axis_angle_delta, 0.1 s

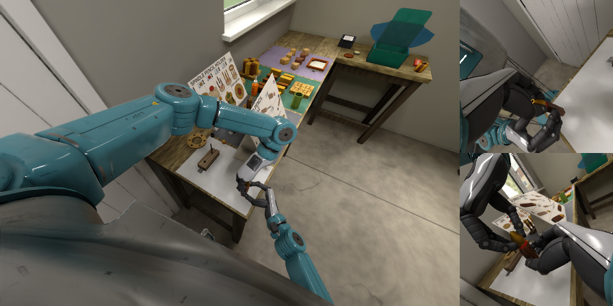R 370 88 89, 9 98 -19, 100 -9 1, 17, tips 16 29 124, 24 61 126, 7 62 126. L 367 94 142, -1 1 -100, 94 -34 -1, 13, tips 16 -31 124, 24 -56 126, 7 -61 125. Base. Head 25 53. Camera 102 31 668, 54 25 -80, 42 -91 0

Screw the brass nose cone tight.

right position: 0.0 0.0 0.0; rotation: -0.91 0.40 -0.08 0.3; gripper: 0.3; thumb: 0.2 2.2 -0.7; index: -0.2 -1.1 -0.3; middle: -0.2 -1.0 -0.5
left position: 0.0 -0.1 0.1; rotation: 0.00 0.00 1.00 1.5; gripper: 0.0; thumb: 0.0 -0.2 0.0; index: 0.0 0.1 0.0; middle: 0.0 0.1 0.0
base: 0.0 0.0 0.0
head: -0.1 0.0
